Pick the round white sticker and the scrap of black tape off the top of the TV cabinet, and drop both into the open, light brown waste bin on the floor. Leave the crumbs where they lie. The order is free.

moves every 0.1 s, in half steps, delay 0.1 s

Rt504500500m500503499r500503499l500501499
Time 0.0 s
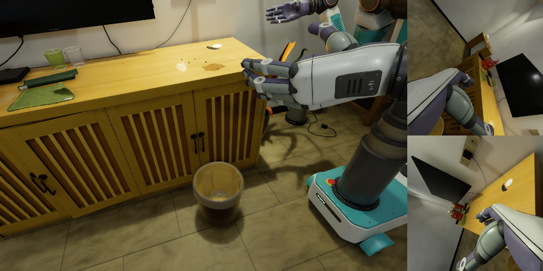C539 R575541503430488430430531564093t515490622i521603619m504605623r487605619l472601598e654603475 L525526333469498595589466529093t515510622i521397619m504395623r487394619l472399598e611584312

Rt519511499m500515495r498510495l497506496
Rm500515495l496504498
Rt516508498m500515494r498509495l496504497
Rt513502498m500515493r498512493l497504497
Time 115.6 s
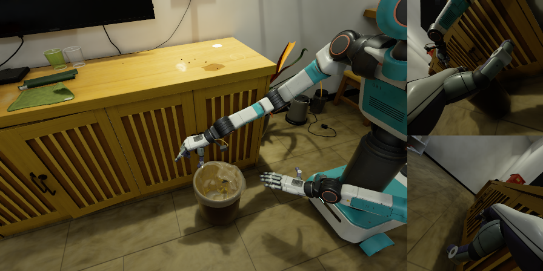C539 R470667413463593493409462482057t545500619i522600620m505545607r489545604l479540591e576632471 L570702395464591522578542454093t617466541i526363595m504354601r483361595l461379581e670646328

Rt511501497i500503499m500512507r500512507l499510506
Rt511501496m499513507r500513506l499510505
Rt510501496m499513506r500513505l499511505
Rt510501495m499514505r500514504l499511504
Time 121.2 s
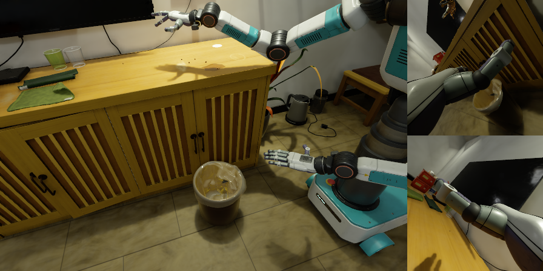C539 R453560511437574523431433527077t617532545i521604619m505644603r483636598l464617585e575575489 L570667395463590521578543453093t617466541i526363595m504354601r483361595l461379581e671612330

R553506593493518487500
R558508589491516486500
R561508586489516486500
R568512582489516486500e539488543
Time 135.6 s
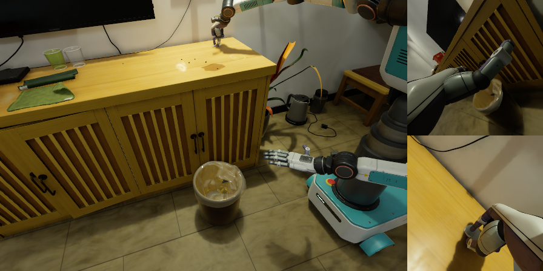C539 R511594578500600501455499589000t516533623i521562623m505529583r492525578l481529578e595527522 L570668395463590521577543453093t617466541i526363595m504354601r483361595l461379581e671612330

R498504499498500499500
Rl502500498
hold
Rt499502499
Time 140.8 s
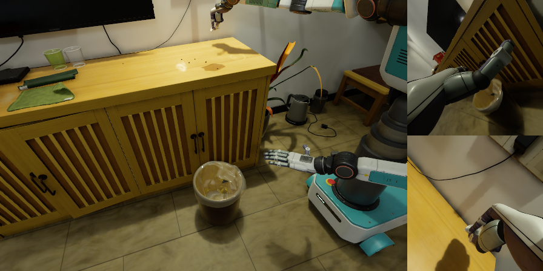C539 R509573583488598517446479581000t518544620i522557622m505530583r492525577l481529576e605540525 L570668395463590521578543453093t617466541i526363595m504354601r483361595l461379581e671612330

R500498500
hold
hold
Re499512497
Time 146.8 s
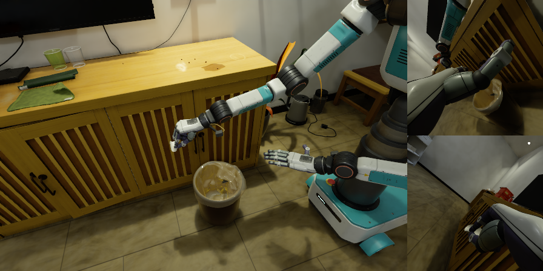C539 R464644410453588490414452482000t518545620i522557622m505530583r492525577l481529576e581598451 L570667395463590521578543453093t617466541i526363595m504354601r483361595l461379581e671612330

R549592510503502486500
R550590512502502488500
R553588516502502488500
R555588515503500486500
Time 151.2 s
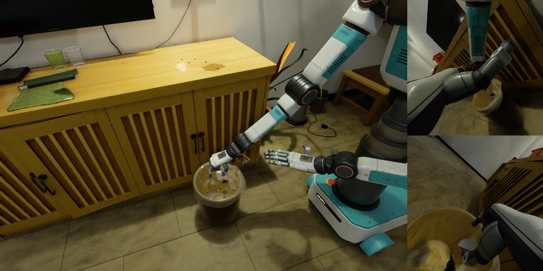C539 R501703420483598497403482482033t515508622i521578624m505534591r490529585l480532584e589603441 L570667395463590521577543453093t617466541i526363595m504354601r483361595l461379581e671612330

R498498499i500503500m500502503r500502503l501503502
Rm500502503r500502503l501503502
Ri500502500m500502503r500502503l501503502
Rm500502503r500502503l501503502
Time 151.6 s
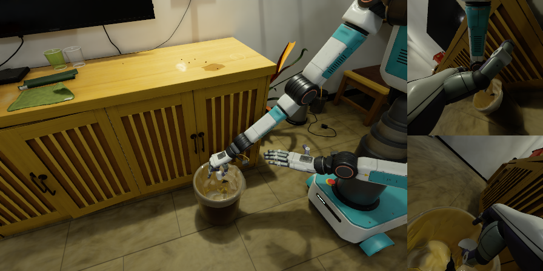C539 R500702420483598497403482482036t515508622i521582624m505536595r490532589l479535587e588603440 L570667395463590521578543453093t617466541i526363595m504354601r483361595l461379581e671612330

Ri500502500m500502503r500502503l501503502
Rm500503503r500502503l501503502
R501498503i500502500m500503503r500502503l501503502e510510512 L502502501
Rm500503503r500502503l501503502e518520523 L502508501501500498500
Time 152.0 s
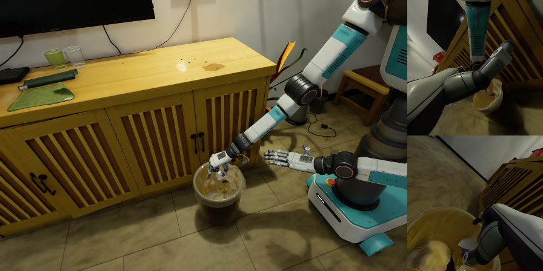C539 R500702420483598497403482482038t515509622i521584623m505539598r490534593l478539590e588603440 L570668395463590521578543453093t617466541i526363595m504354601r483361595l461379581e671612330

Ri500502500m500503503r500503503l501503502e519526528 L502512501e500512500
R500498500m500503503r500503503l500503502e520530531 L500516500e502516501
Ri500502500m500503503r500503503l500503502e521534533 L502520501e502522501
R500496500m500503503r500503503l501503502e520538535 L502524501e502526501
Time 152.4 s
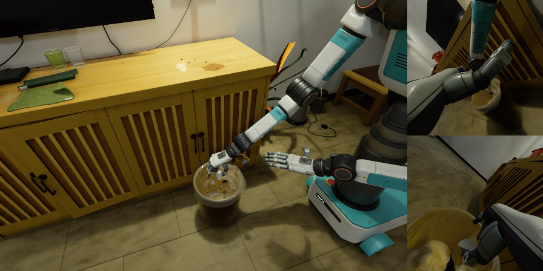C539 R500702420483598497403483482041t515509622i521586623m505543602r490538597l478542592e592608446 L570671395464591522578542454093t617466541i526363595m504354601r483361595l461379581e671615330

Ri500502500m500503503r500503503l500503502e519540537 L500528500e502530501
Rm500503503r500503503l500503502e516540535 L500530500e502532501
Ri500502500m500503503r499503503l501503502e514542534 L500534500e500536500
Rm500503503r499503503l500503502e512544533 L500536500e500538500
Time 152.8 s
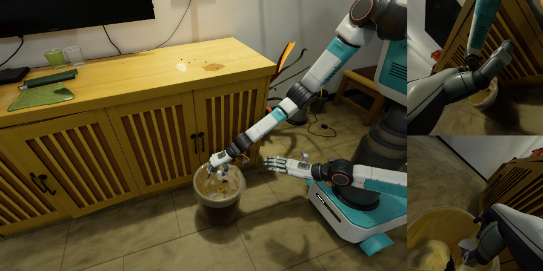C539 R500702420483598497403483482044t515508622i521588623m505546606r490541601l477545594e596617454 L571677395464591522578542454093t617466541i526363595m504354601r483361595l461379581e672621330

Ri500502500m500503503r499503502l501503502e511544531 L500538500e502540501
Rm500503502r499503502l502504502e509542530 L500540500e501540503
Ri500502500m500503502r499503502e507540526 L500542500e499540502
R498498499m500504502r499503502l501503502e505538525 L500542500e499538502
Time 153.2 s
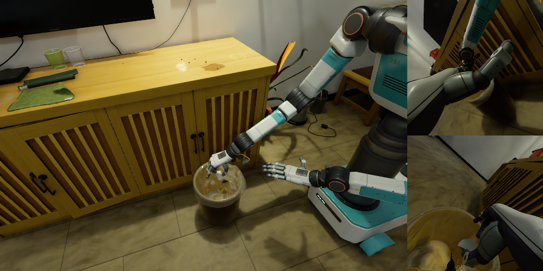C539 R501702420483598497403483482047t515508622i522590623m505550609r488546604l476548597e599627461 L571687395464591522578542454093t617466541i526363595m504354601r483361595l461379581e672630330

R498498499i500502500m500504502r499503502l502504501e504538522 L499540502e499538502
Rm500504502r499503502l502504501e502538522 L499540502e497540501
Ri501502500m500504502r499503502l502504501e502538522 L500540500e499540502
R499498502m500504502r499503502l502504501e501538521 L500538500e500538500
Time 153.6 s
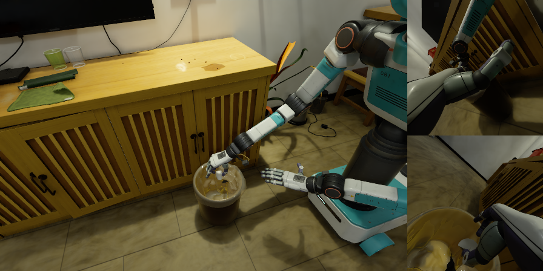C539 R500702420483598497403482482050t515509622i522592622m505555612r487550607l476551598e600635466 L571697395464591522578542454093t617466541i526363595m504354601r483361595l461379581e671638331

Ri500502500m500504502r499504502l502504501e499536520 L500536500e500538500
R501500498m500504502r499504502l502504501e497536519 L501534498e502538501
Ri500502499m500504502r500504502l502504501e498536517 L501532498e504538502
Rm500504502r500504502l502504501e497532514 L500528500e502532501
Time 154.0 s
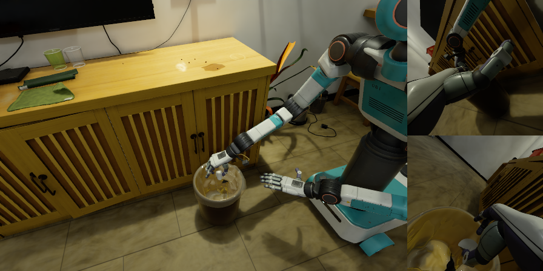C539 R500702420483598497403482482054t515509622i522594622m505560614r486554609l475555600e600644470 L571705395464591522578542454093t617466541i526363595m504354601r483361595l461379581e672647331

Rm500504502r500504502l502504501e496524512 L500522500e500526500
R499500502i500502499m500504502r500504502l501504501e496518507 L500518500e500520500
Rm500504502r500504502l501504501e498514504 L500516500e499514502
Rm500504502r500504502l501504501 L499512502e499510502
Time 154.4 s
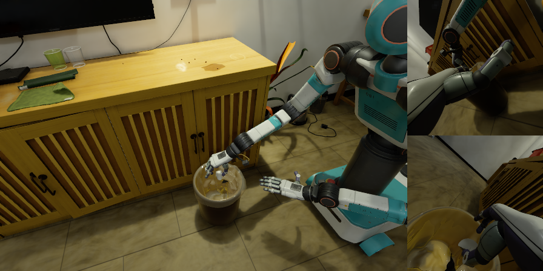C539 R500702420483598497403482482057t515509622i522596621m505565617r486560612l476559601e600649473 L570710395464591522578542454093t617466541i526363595m504354601r483361595l461379581e672653331

Ri500502499m500504501r500504501l501504501 L500506500e499508502
Rm500504501r500504501l501504501 L500502500
Rm500504501r500504501l500504501
Ri500502499m500504501r501504501l500504501 L500500500
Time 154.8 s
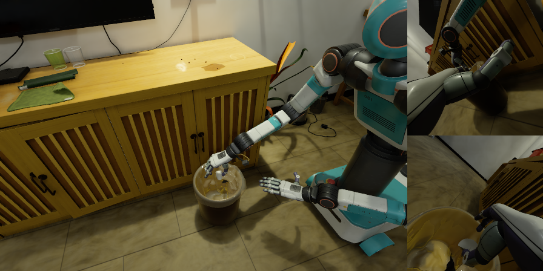C539 R500702420483598497403482482061t515509622i522598621m505570619r486565613l476564602e599651474 L570711395464591522578542454093t617466541i526363595m504354601r483361595l461379581e672655331

Rm499504501r501504501l500504500
R501502498m499504501r501504501l500504500
R499502497i501512496m500515502r500514502l498512500
R490504497499500506500i501513495m500515502r500514502l498512500
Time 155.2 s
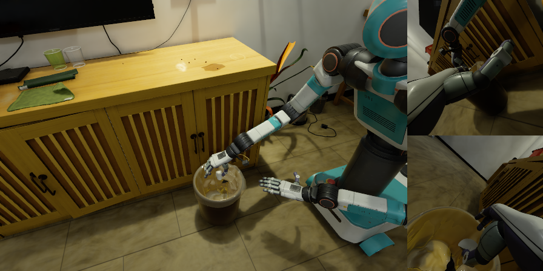C539 R500702420483598497403482482064t515509622i522600620m504575620r487569615l476568603e599651473 L570711395464591522578542454093t617466541i526363595m504354601r483361595l461379581e672655331

R485506494497500514500i501511495m500515501r500514501l498512499
R483506493496500516500i501507496m500515500r499515500l497512498
R481506493497500514500i501506497m500515499r499515499l497512498
R480508492497500514500i501506497m500515498r499515498l497512497
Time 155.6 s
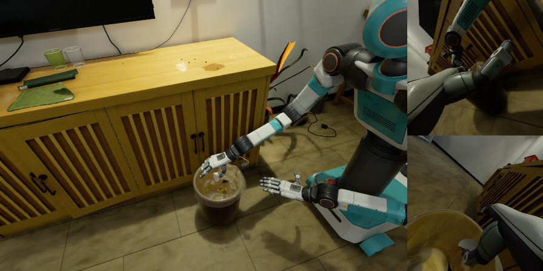C539 R497704419475597495405474482081t515509622i523614615m505594622r487588617l473584602e601652471 L570711395464591522578542454093t617466541i526363595m504354601r483361595l461379581e672655331

R480510490496498516500i501505496m500515497r499515497l497512496
R481510493498498517500i500505496m500515496r499514496l497511495
R481514493499500515500i500505496m500515495r499514495l497511494
R481518493498500512500i500505496m500515493r499514494l497511493
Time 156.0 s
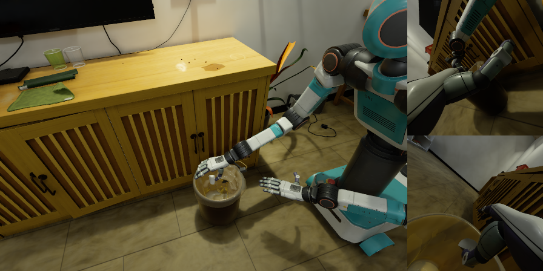C539 R492706417462592493409462482093t515508622i524622610m504616618r485610613l468601597e602655465 L570711395464591522578542454093t617466541i526363595m504354601r483361595l461379581e672655331

R481520493498498508500i501505496m500513494r499510495l498510493
R481520497498498508500i501505496m500509495r500507497l498507495
R481522497498500508500i500505496m500507497r500505498l499505496
R483524493499500506500i500505496m500505497r500504498l499503497
